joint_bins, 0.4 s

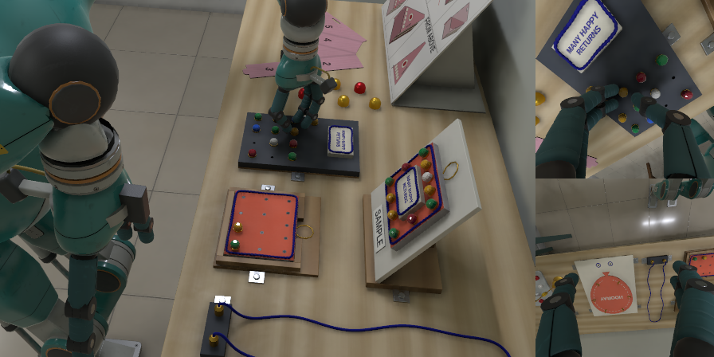R joints -44 107 100 107 115 -111 -57, 359 -415 265, 0 0 -100, 0 100 0, 126, tips 0 -75 146, 12 74 147, -12 74 147. L joints 100 64 -66 111 -90 90 -63, 479 160 46, 0 0 -100, -67 -74 0, 17, tips 0 18 145, 12 -16 147, -12 -16 147. Torso joints 383. Base. Camera 544 -755 744, -9 73 -68, 99 15 3

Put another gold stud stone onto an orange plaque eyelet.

128 128 128 128 128 128 128 255 128 128 128 128 128 128 128 128 128 123 127 126 128 123 124 127 35 128 128 128 128 128 128 128 128 128 128 128 128 128
